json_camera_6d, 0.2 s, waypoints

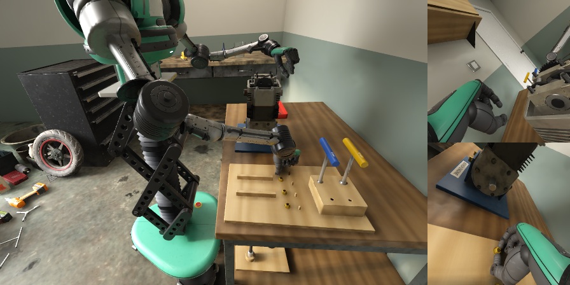R 240 100 733, 9 84 54, 48 -51 72, 3, tips 18 33 106, 18 59 108, 6 43 75, -10 41 66, -22 39 60. L 314 -289 839, 30 95 -5, -27 14 95, 6, tips 15 -32 124, 15 -62 125, 6 -44 74, -10 -40 66, -22 -39 60. Base. Camera 1242, -6 -86 -51
{"right": {"position": [0.240, 0.100, 0.733], "rotation": [-0.872, -0.192, 0.449, 0.481, -0.507, 0.715], "gripper": 0.003, "thumb": [0.018, 0.033, 0.106], "index": [0.018, 0.059, 0.108], "middle": [0.006, 0.043, 0.075], "ring": [-0.010, 0.041, 0.066], "little": [-0.022, 0.039, 0.060]}, "left": {"position": [0.314, -0.289, 0.839], "rotation": [-0.913, 0.275, -0.302, -0.273, 0.137, 0.952], "gripper": 0.006, "thumb": [0.015, -0.032, 0.124], "index": [0.015, -0.062, 0.125], "middle": [0.006, -0.044, 0.074], "ring": [-0.010, -0.040, 0.066], "little": [-0.022, -0.039, 0.060]}, "base": [0.000, 0.000, 0.000]}

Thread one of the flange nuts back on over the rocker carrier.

{"right": {"position": [0.240, 0.102, 0.733], "rotation": [-0.872, -0.193, 0.450, 0.481, -0.506, 0.716], "gripper": 0.003, "thumb": [0.018, 0.032, 0.106], "index": [0.018, 0.058, 0.108], "middle": [0.006, 0.043, 0.075], "ring": [-0.010, 0.041, 0.066], "little": [-0.021, 0.038, 0.060]}, "left": {"position": [0.314, -0.289, 0.839], "rotation": [-0.913, 0.275, -0.302, -0.273, 0.137, 0.952], "gripper": 0.006, "thumb": [0.015, -0.032, 0.124], "index": [0.015, -0.062, 0.125], "middle": [0.006, -0.044, 0.073], "ring": [-0.010, -0.040, 0.066], "little": [-0.022, -0.039, 0.060]}, "base": [0.000, 0.000, 0.000]}
